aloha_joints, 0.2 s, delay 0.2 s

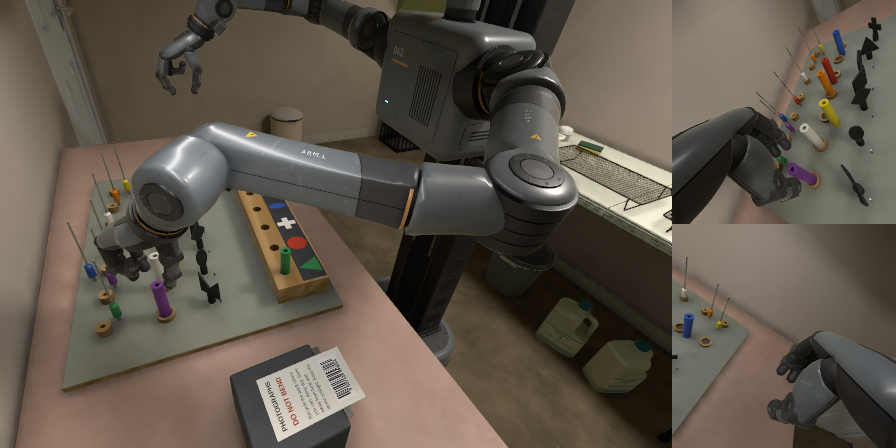R joints 27 96 -21 102 -98 59 -153, 558 -368 1021, 0 1 -100, 99 -10 0, 34, tips 16 21 123, 26 72 124, 6 73 125, -13 40 67. L joints 58 59 -54 89 85 -54 -9, 676 188 929, 0 0 -100, -69 72 0, 39, tips 17 -19 123, 26 -75 125, 6 -75 124, -13 -40 66. Torso joints 626. Base. Camera 621 606 1315, -40 -69 -60, -90 43 10
[1.016, 1.033, -0.950, 1.559, 1.483, -0.949, -0.157, 0.41, 0.017, -0.019, 0.123, 0.026, -0.075, 0.125, 0.006, -0.075, 0.124, -0.013, -0.040, 0.066, 0.474, 1.671, -0.372, 1.774, -1.710, 1.034, -2.665, 0.36, 0.016, 0.021, 0.123, 0.026, 0.072, 0.124, 0.006, 0.073, 0.125, -0.013, 0.040, 0.067, 0.626, 0.000, 0.000, 0.000]

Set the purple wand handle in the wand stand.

[0.983, 1.015, -0.962, 1.544, 1.461, -0.914, -0.171, 0.26, 0.017, -0.025, 0.123, 0.025, -0.065, 0.125, 0.006, -0.067, 0.125, -0.013, -0.040, 0.066, 0.473, 1.672, -0.372, 1.774, -1.709, 1.033, -2.665, 0.36, 0.017, 0.021, 0.123, 0.026, 0.072, 0.124, 0.006, 0.073, 0.125, -0.013, 0.040, 0.067, 0.626, 0.000, 0.000, 0.000]
